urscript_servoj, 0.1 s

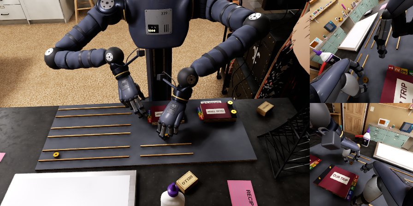R joints 55 48 -62 126 44 -70 78, 486 -79 843, -2 42 -91, 100 4 0, 87, tips 15 -4 125, 24 98 126, 6 98 125, -10 40 66, -21 39 59. L joints 98 24 -114 92 70 -39 44, 592 11 801, 0 0 -100, -80 60 0, 26, tips 15 -26 124, 24 -67 125, 7 -67 125, -10 -41 66, -21 -39 60. Torso joints 570. Base. Camera 1180 -25 1491, -74 -1 -68, 2 100 -4
servoj([0.9628, 0.8345, -1.0767, 2.2077, 0.7748, -1.2191, 1.3640]) # right
rq_move(24) # right
set_thumb([0.015, -0.004, 0.125]) # right
set_index([0.024, 0.098, 0.126]) # right
set_middle([0.006, 0.098, 0.125]) # right
set_ring([-0.010, 0.040, 0.066]) # right
set_little([-0.021, 0.039, 0.059]) # right
servoj([1.7043, 0.4136, -1.9855, 1.5971, 1.2279, -0.6784, 0.7732]) # left
rq_move(187) # left
set_thumb([0.015, -0.026, 0.124]) # left
set_index([0.024, -0.067, 0.125]) # left
set_middle([0.007, -0.067, 0.125]) # left
set_ring([-0.010, -0.041, 0.066]) # left
set_little([-0.021, -0.039, 0.060]) # left
set_torso([0.570])
set_base([0.000, 0.000, 0.0000])

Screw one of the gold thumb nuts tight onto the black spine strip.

rq_move(76) # right
set_thumb([0.015, 0.008, 0.125]) # right
set_index([0.024, 0.088, 0.126]) # right
set_middle([0.006, 0.086, 0.125]) # right
servoj([1.6763, 0.4088, -1.9898, 1.5866, 1.1939, -0.6658, 0.7895]) # left
set_thumb([0.015, -0.027, 0.124]) # left
set_index([0.024, -0.068, 0.126]) # left
set_base([0.000, 0.000, -0.0004])
